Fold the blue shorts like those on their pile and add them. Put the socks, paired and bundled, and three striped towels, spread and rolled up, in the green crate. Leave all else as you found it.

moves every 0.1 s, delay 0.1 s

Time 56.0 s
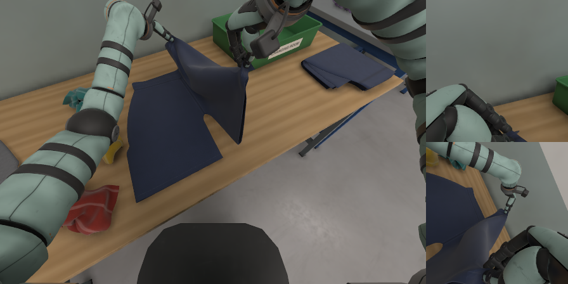C560 R514549324520597516438500578000t514535603i519545606m505542605e586538300 L459580406561571536551500414000t512475605i518462604m503462605e433574300 E500548

hold
hold
hold
hold
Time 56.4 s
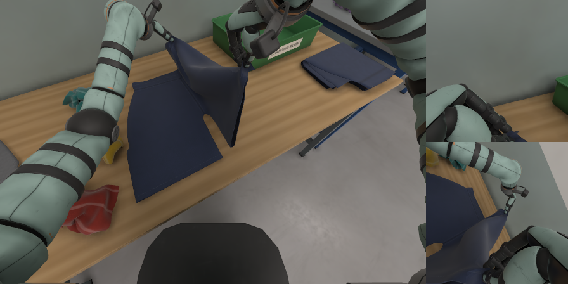C560 R514549324520597516438500578000t514535603i519545606m505542605e586538300 L459580406561571536551500414000t512475605i518462604m503462605e433574300 E500548

hold
hold
hold
hold
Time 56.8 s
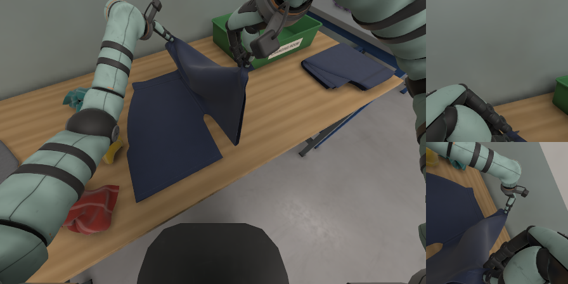C560 R514549324520597516438500578000t514535603i519545606m505542605e586538300 L459580406561571536551500414000t512475605i518462604m503462605e433574300 E500548

hold
hold
hold
hold
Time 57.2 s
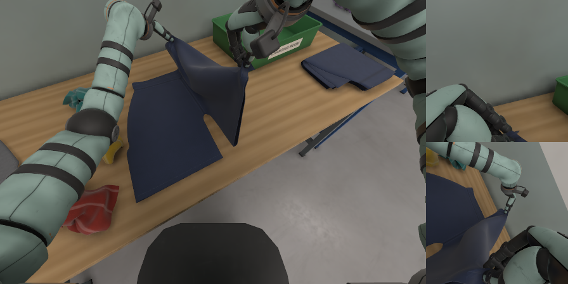C560 R514549324520597516438500578000t514535603i519545606m505542605e586538300 L459580406561571536551500414000t512475605i518462604m503462605e433574300 E500548

hold
hold
hold
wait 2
R495500495 L497500496
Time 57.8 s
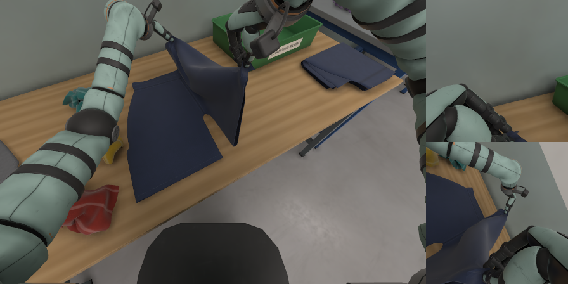C560 R514549324520597516438500578000t514535603i519545606m505542605e586538300 L459580406561571536551500414000t512475605i518462604m503462605e433574300 E500548

R489503491 L493501494
R482506487 L489502492
R478508485 L487504491
R478510484 L487506491
